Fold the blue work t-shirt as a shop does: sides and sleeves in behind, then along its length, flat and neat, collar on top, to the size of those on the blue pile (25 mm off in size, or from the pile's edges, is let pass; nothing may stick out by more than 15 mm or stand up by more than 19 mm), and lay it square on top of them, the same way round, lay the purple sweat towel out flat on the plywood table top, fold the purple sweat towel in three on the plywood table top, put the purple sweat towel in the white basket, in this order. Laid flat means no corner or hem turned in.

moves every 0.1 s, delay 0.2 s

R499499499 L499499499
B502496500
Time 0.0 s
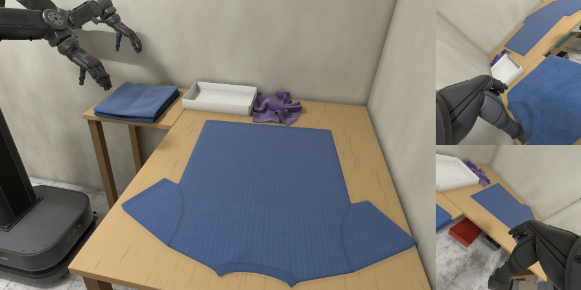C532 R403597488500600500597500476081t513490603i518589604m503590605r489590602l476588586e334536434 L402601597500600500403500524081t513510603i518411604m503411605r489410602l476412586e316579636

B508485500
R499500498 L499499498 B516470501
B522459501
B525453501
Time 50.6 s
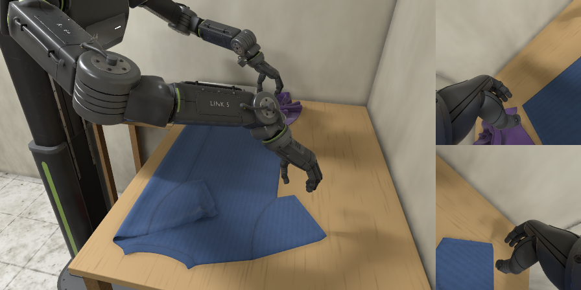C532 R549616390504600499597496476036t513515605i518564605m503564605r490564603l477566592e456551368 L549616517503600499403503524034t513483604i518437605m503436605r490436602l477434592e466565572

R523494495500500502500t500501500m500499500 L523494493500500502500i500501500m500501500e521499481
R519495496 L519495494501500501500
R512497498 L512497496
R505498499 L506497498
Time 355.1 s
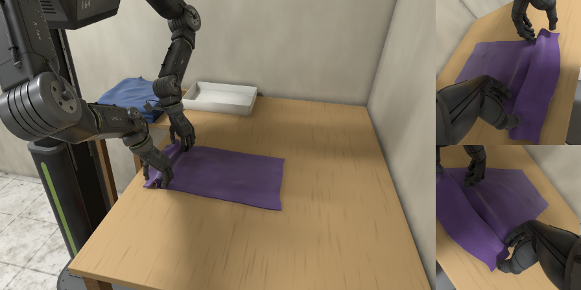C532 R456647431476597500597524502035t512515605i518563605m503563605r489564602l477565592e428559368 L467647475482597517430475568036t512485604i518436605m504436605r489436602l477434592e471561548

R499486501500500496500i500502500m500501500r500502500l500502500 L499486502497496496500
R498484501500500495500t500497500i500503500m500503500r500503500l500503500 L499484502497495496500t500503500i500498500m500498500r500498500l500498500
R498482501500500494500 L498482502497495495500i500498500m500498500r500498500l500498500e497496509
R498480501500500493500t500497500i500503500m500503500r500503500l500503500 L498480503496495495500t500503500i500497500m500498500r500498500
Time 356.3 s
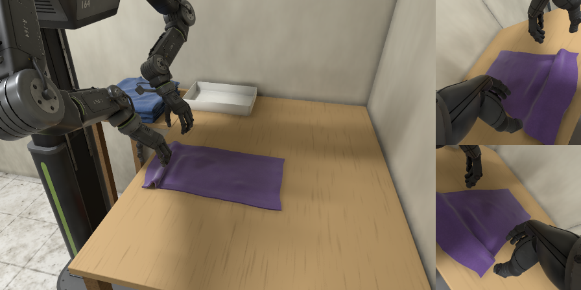C532 R456630433494600500600506502051t513508605i518571605m503571605r489572602l477574592e424556363 L467630478496600504418494557051t512492604i518429605m503429605r489428602l477426592e465558559

R499488502500500496500 L498488503498497497500t500501500
hold
R499496501 L499496501499499499500
hold
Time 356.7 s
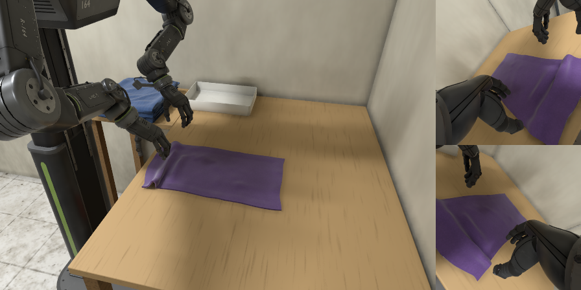C532 R456626433499600500600501502054t513506605i518573605m503572605r489573602l477575592e423556362 L467625479500600500415500553054t513494604i518427605m503427605r489427602l477425592e463558562

hold
hold
R500502501500501501500 L499502500501499501500
R502504502500502502500 L500504499501498502500e504501495
R503506503500503503500 L501507499502497503500
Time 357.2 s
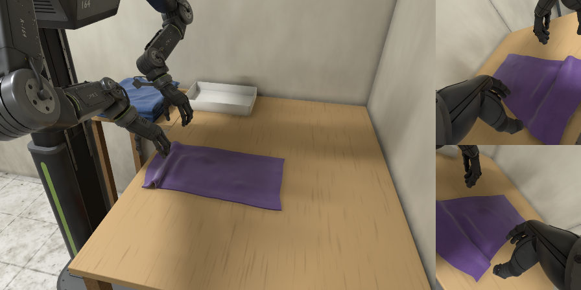C532 R456625433500600500600500502054t513506605i518573605m503572605r489573602l477575592e422556362 L467625479500600499415501553054t513494604i518427605m503427605r489427602l477425592e463557562

R504507504500503504500 L502508499502496504500
R504508504501504505500 L502509499502495504500
R504509504501504505500 L502509499502494505500
R504510504501505505500 L501509499502494505500
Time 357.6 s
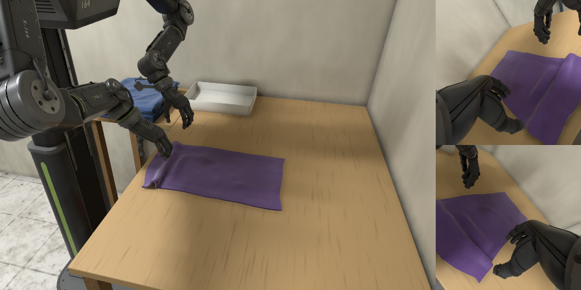C532 R457627434496600500600504499054t513506605i518573605m503572605r489573602l477575592e423557363 L468627479497600501413496550054t513494604i518427605m503427605r489427602l477425592e464558561

R503511505500505506500 L501510499503494505500
R503511505500505506500 L501511499503493506500
R503512505500506507500 L501513499503493506500
R503513504501506507500 L501514499503492507500
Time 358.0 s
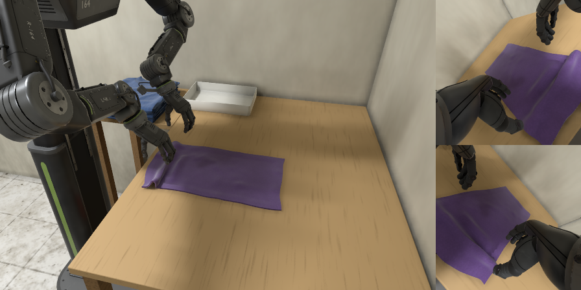C532 R458631436490599501599510493054t513506605i518573605m503572605r489573602l477575592e425559366 L468631478491600504410490543054t513494604i518427605m503427605r489427602l477425592e464560558

R503514504501506507500e508504509 L500514499503492507500
R502514503501506507500 L500514499503492507500
R501515502500506507500 L500515500503492507500
R499516501500505506500 L499517500
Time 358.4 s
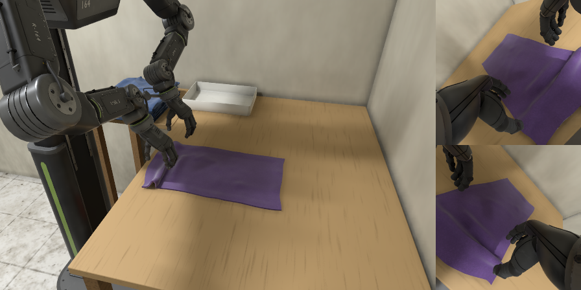C532 R459635437482598503597518487054t513506605i518573605m503572605r489573602l477575592e427561369 L468635478482598506408481534054t513494604i518427605m503427605r489427602l477425592e464562555

R498517501 L498518501e500505492
R496518501500501501500 L496519501
R495519501 L495519501
R493518501 L493518501500500500500
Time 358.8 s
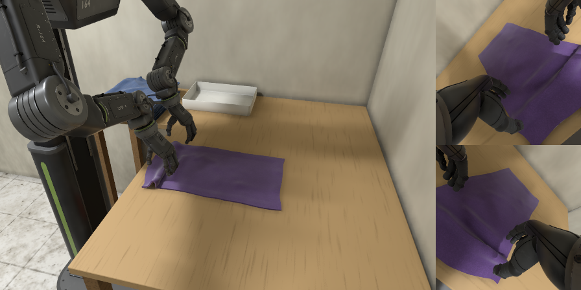C532 R459641437476597504595525482054t513506605i518573605m503572605r489573602l477575592e429562372 L468641478477597507407476529054t513494604i518427605m503427605r489427602l477425592e464564552

R492515501 L492515502
R492510502 L491510502
R491506502 L491506502
R490503502 L491503502
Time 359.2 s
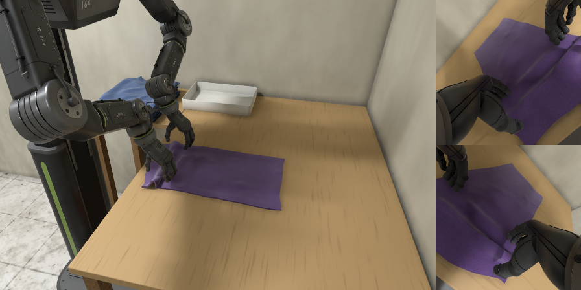C532 R457647438476597504595524482054t513506605i518573605m503572605r489573602l477575592e427565374 L466647479477597507407476528054t513494604i518427605m503427605r489427602l477425592e463566551

R489501502 L491502502
R488500502e498500499 L490501502
R488500501 L489501502
R488500501 L489500502
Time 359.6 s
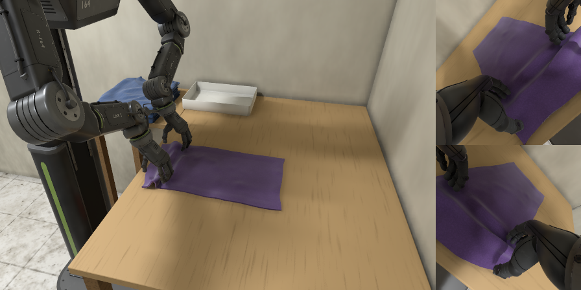C532 R454648439476597504595524482054t513506605i518573605m503572605r489573602l477575592e425566375 L464648479477597507407476529054t513494604i518427605m503427605r489427602l477425592e461566551

R488500502 L490500502
R488501502 L490500502
R488501502 L490501502
R490501501 L491501502
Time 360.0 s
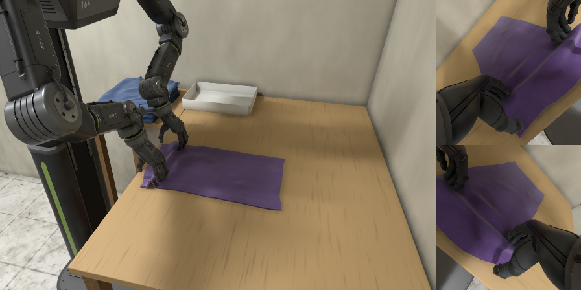C532 R450648439476597504595524482054t513506605i518573605m503572605r489573602l477575592e424566375 L460649480477597507407476529054t513494604i518427605m503427605r489427602l477425592e459567551

R490500501 L492500501
R491501501 L492500501
R492501501 L492500501
R493501501 L492500501
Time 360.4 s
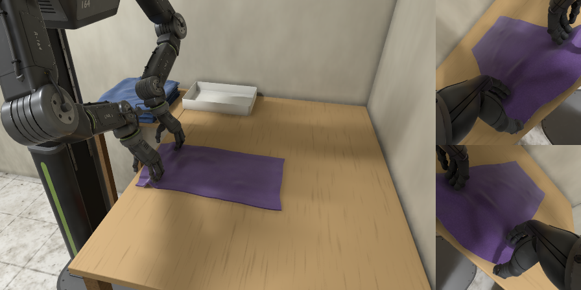C532 R447648440476597504595524482054t513506605i518573605m503572605r489573602l477575592e423567375 L458649481477597507407476528054t513494604i518427605m503427605r489427602l477425592e458568552

R493500501 L493500501
R493500501 L494500501e501500499
R494500500 L494500501
R495501500 L495500500
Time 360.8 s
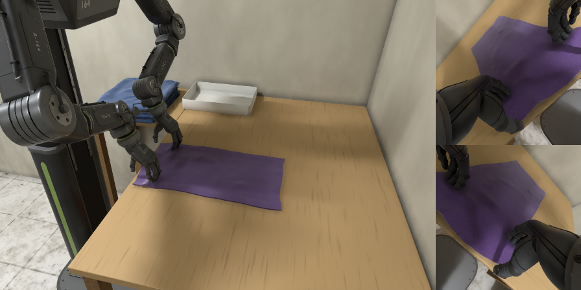C532 R445649440476597504595524482054t513506605i518573605m503572605r489573602l477575592e421567375 L455649481477597507407476528054t513494604i518427605m503427605r489427602l477425592e457568552

R496501500 L495500500
hold
R497500501
hold
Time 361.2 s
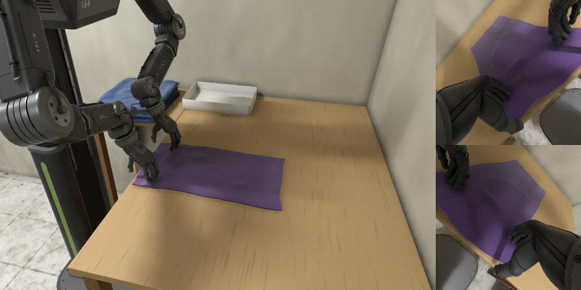C532 R444649440476597504595524482054t513506605i518573605m503572605r489573602l477575592e421567375 L454649481477597507407476528054t513494604i518427605m503427605r489427602l477425592e457568552

hold
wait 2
R499501500 L499501500
R499502500 L499502500
R499503500 L499503501
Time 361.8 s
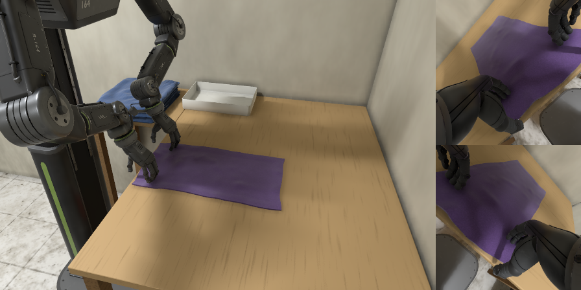C532 R443649440476597504595524482054t513506605i518573605m503572605r489573602l477575592e420568375 L454649481477597507407476528054t513494604i518427605m503427605r489427602l477425592e457568552

R499503500 L499503501
R499503500 L498503501
Rm501501500 L498503501
hold
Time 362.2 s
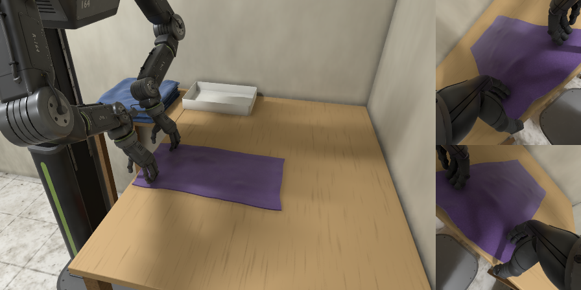C532 R443650440476597504595524482054t513506605i518573605m503572605r489573602l477575592e420568375 L454650481477597507407476529054t513494604i518427605m503427605r489427602l477425592e456568552

R498501500 L499502501
Rm500502500 L499501501
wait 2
R499496500500500500500m500502501 L499496501
R500491499500500499500 L500491501500500499500
R501484499500500498500m500502501 L501485501500499498500
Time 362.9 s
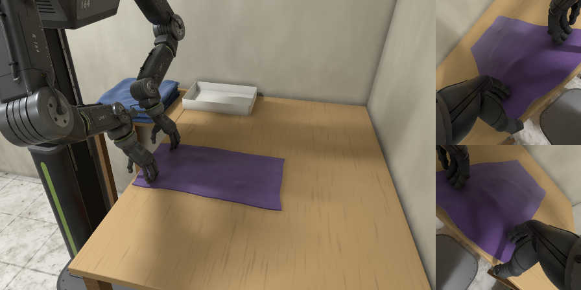C532 R443650440477597504595524482054t513506605i518573605m503572605r489573602l477575592e420568375 L454650481477597507407476529055t513494604i518427605m503427605r489427602l477425592e456568552

R501479498500500497500m500499500 L501479501499499496500
R501476498499500495500 L502475501499500495500
R501474498499500494500 L502473501499500495500
R501473499499500493500 L502472501498501494500
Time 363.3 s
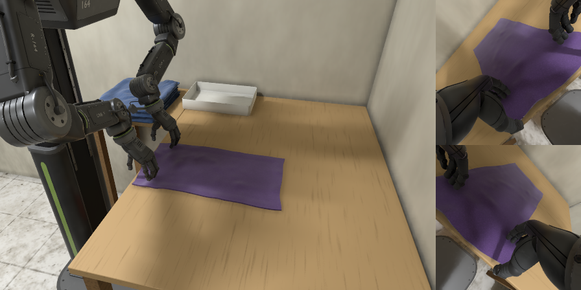C532 R444646440478598504596522482055t513506605i518573605m503574606r489573602l477575592e419567373 L454646481479598506407478528055t513494604i518427605m503427605r489427602l477425592e456568553

R502472499499499492500e482499493 L503472501498501493500
R502473499499498492500e466503495 L502473501497502492500
R502474498498498492500e457506497 L502474501498502491500e492497510
R501476497498498492500e459505499 L502476501498502492500e487499511
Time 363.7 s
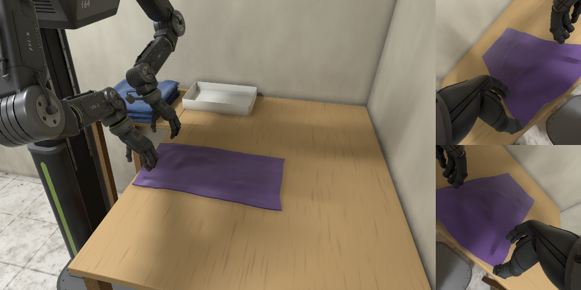C532 R445637439486599503597515482055t513506605i518573605m503573605r489573602l477575592e417565371 L455637482486599505406485529055t513494604i518427605m503427605r489427602l477425592e456566557

R501479497498499492500e467503500 L502479500498501493500e485500510
R501483497499499493500e475501500 L502483500498501494500e486500508
R501487498499499494500e482500500 L502487500498501495500e488500507
R501492499 L501492500499501496500
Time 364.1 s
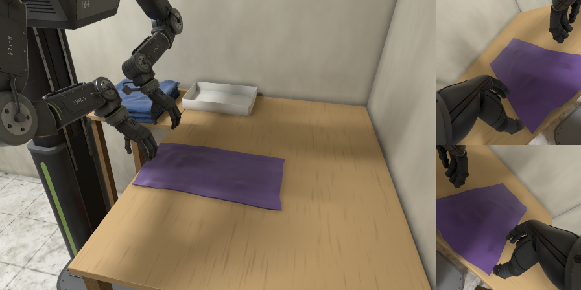C532 R446629438494600501599506484055t513506605i518573605m503573605r489573602l477575592e405567370 L457629482494600502405494531055t513494604i518427605m503427605r489427602l477425592e453565560

hold
L499499500500500499500
L499499500
hold
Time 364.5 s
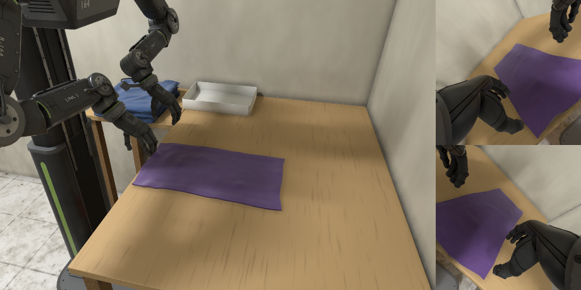C532 R446625438499600500599501485055t513506605i518573605m503573605r489573602l477575592e400567370 L457625482499600501405499532055t513494604i518427605m503427605r489427602l477425592e450565562

hold
hold
hold
hold
R499500501
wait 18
R500503500 L500504501
R501507500e494503504 L500507501e493502501
R501511500e491504506 L500512501e489504500
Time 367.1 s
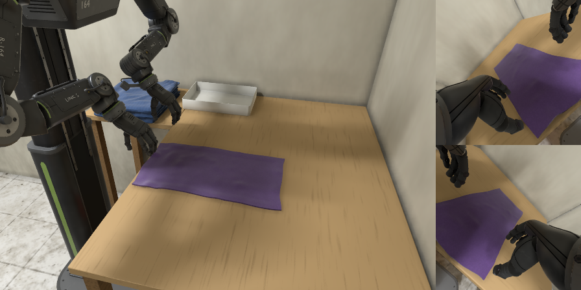C532 R446625438499600500599501485055t513506605i518573605m503573605r489573602l477575592e400567370 L457625482499600501405499532055t513494604i518427605m503427605r489427602l477425592e450565562

R501514500500501499500e489505507 L500514501500499499500e487505500
R502517500e488505509 L500517501e485505499
R502520500e487506511 L501520501e484506499
R503522500 L502522501499500499500
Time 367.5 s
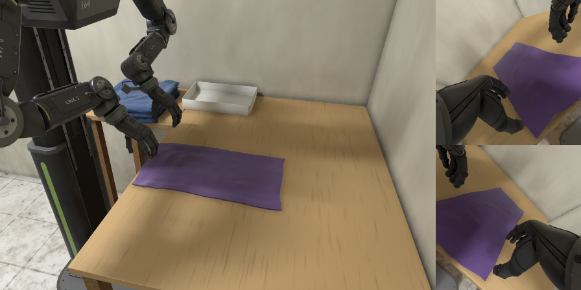C532 R447629438499600500599501485055t513506605i518573605m503573605r489573602l477575592e398568372 L458628482499600501405499532055t513494604i518427605m503427605r489427602l477425592e447566562

R503523500500500499500 L502523501
R503523500 L502523501499500498500
R503523499500501498500 L502524501
R503523500 L502523501
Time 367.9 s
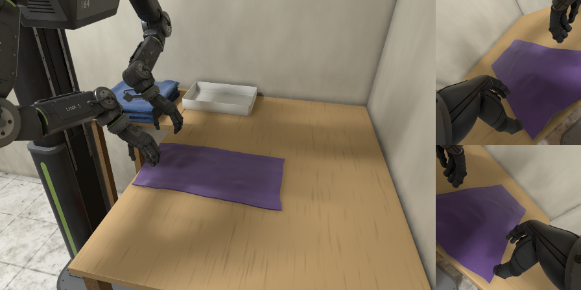C532 R448636438500600500599500484055t513506605i518573605m503573605r489573602l477575592e395570375 L458636482500600500405500532055t513494604i518427605m503427605r489427602l477425592e443567561

R502522500 L501522501500499499500
R502520500 L501520500
R502518500499500499500 L501518501
R502515499 L501515501499500499500
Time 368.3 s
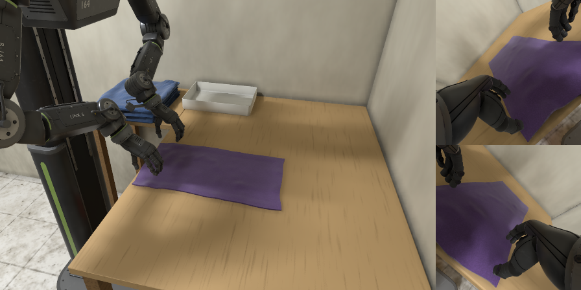C532 R449643438502600500599498483055t513506605i518573605m503573605r489573602l477575592e395572378 L459643482502600500405502531055t513494604i518427605m503427605r489427602l477425592e442569559

R501512499 L501512501
R500507500 L500507500
L500504500
R500501500
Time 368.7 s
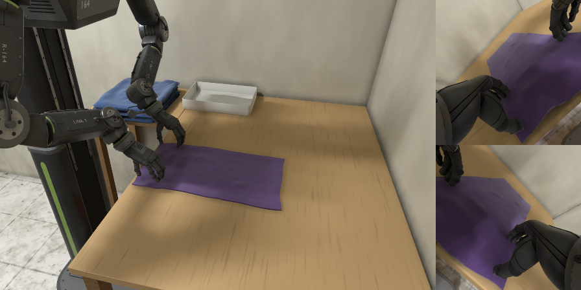C532 R450649438502600499599497483055t513506605i518573605m503573605r489573602l477575592e396573380 L460649482503600499405503531055t513494604i518427605m503427605r489427602l477425592e441571557

hold
hold
hold
hold
R499500500
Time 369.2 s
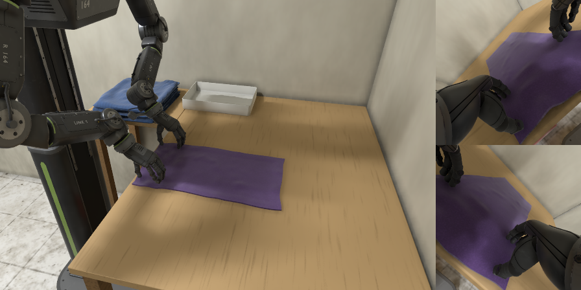C532 R450650438502600499599497483055t513506605i518573605m503573605r489573602l477575592e396573381 L460650482503600499405503531055t513494604i518427605m503427605r489427602l477425592e441571557

R499502500 L499501500
R499504500 L499503500
R500505500 L499505500
R500505500 L499505500
R500505500 L500505500
R499505500 L500504500
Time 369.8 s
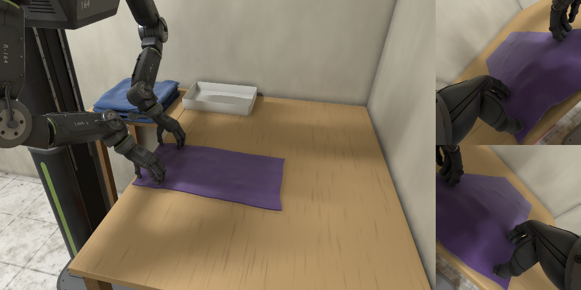C532 R450651438502600499599498483055t513506605i518573605m503573605r489573602l477575592e396574381 L460651482503600499405503531055t513494604i518427605m503427605r489427602l477425592e441571557

L500504500
R499503500
L500502500
R500502500
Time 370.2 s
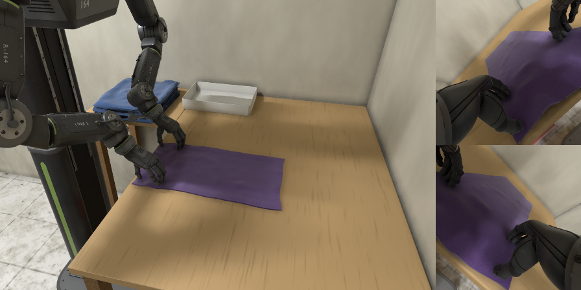C532 R450652438502600499599498483055t512506604i518573605m503573605r489573602l477575592e396574382 L460652482503600499405503531055t512494604i518427605m503427605r489427602l477425592e440571556

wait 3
Rt500504500i500498500m500499500r500495500l500496500 Lt501496500i500502500m500501500r500505500l500505500
R501502499501500500500t501513499i500493500m500496499r500494500l500494500 L501502500t501489500i500505500m500503500r500506500l500506500
R502502499t501522497i500489499m500494499 Lt501482499i500509500m500505500
R503502499t502525496i500488499m500493499r500496500l500497500 L503503500t502475496i500512499m500507499r500503500l500502500
R503502499t502520496i500488498m500491499r500494500l500495500 L503503499t502477496i500512499m500508499r500504500l500503500
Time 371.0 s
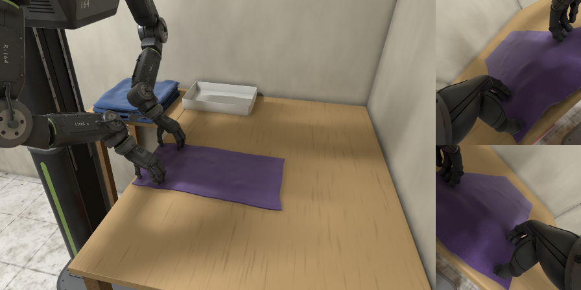C532 R450652438502600499599498483052t512507604i518571605m503572605r489570602l477571592e396574382 L460652482502600499405503531053t512493604i518428605m503428605r489430602l477430592e441571556

R503502499t501508499i500492499m500493500r500492500l500493500 L503502499t501486497i500510499m500508499r500507500l500507500
R502502500t500500501i500495500r500494500 L502501499t500496499i500505499m500505500r500505500l500505500
R501502500t499491503i500502501m500500501r500499500l500499500 L501501500t499507502i500499500m500501500r500501500l500501500
R501502500t499486503i500505501m500502501r500503500l500503500 L501502500t499514503i500496501m500498501l500498500
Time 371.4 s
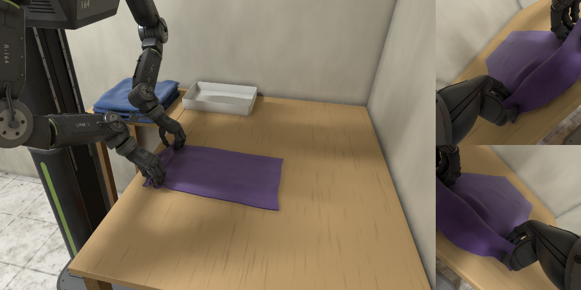C532 R452652438502600500599498483017t514532601i518559604m503563604r489563602l477565592e396574381 L461652482503600499405503531018t514469601i518440605m503436604r489436603l477434592e441572556

R501502500500500501500t499485502i500506501m500503501 L502502500t499516503i500494501r500498500
R502502500t499488502i500504501m500501501r500501500l500501500 Li500497501m500500501r500500499l500501500
R503503499t499490502i500503501m500501502 L503502499t499511502i500497501m500500501r500501500l500501500
R503503499t500497501i500501501m500502501r500496500l500495500 L502503499t500504502i500499501m500499501r500504500l500504500
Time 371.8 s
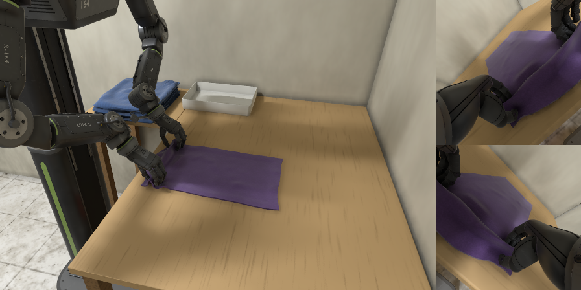C532 R452652437502600500599498483025t513523603i517560605m503562604r489563602l477565592e397574382 L462652482503600499405503531025t513476603i518440605m503438604r489437603l477435592e441572556

R502503499t500507499i500497500m500500501r500494500l500494500 L502503499t500494500i500504500m500501500r500505500l500505500
R502503499t501517496i500492498m500498499 L502503500t501484496i500509498m500503499r500505500
R503503499t502523494i500489498m500495499 L503503500t502478494i500512497m500506499l500503500
Rt502519494i500490498m500495499r500498500l500498500 L504502499t502481494i500510497m500506499r500503500l500503500
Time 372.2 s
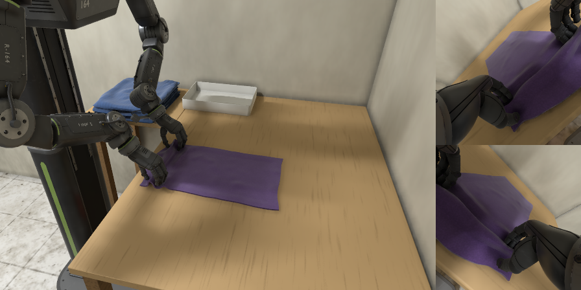C532 R453652437502600500599498483030t513518604i517561605m503561605r489560602l477561592e397574381 L462652481503600499405503531029t513480604i518439606m503438605r489440602l477438592e441572555

R502502500i500492498m500495499r500497500l500497500 L503502499i500507498m500505499r500503500l500503500
R501502500t500507498i500493499m500496500r500496500l500496500 L502502499t501493498i500507499m500504500r500504500l500504500
R501502500t500507498l500496500 Lt501493498m500503500
R502502500t500508497i500493498m500497500r500497500 L502502500i499507499m500503500r500503500l500503500
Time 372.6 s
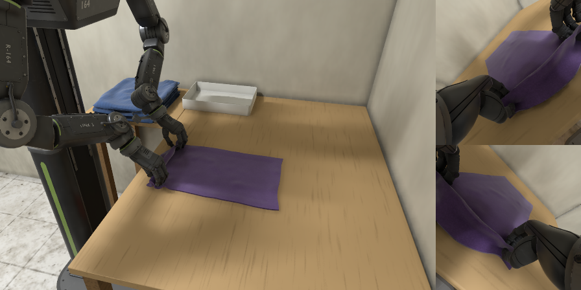C532 R454652437502600500599498483005t514537600i517552604m504556603r489556602l477558592e398574382 L464652481503600499405503531005t514463600i518447603m503444603r489445602l477442592e442572555

R502503500t501510497i500492498m500496500r500497500l500497500 L503502499t501491496i499508498m500504499r500503500l500503500
R503503499t501510496 Lt501490496l500503500
R503503499l500498500 L504503499i500508498m500504500r500502500
R503503499t500511495i499491497m500496499r500499500l500498500 L504503500m500503500
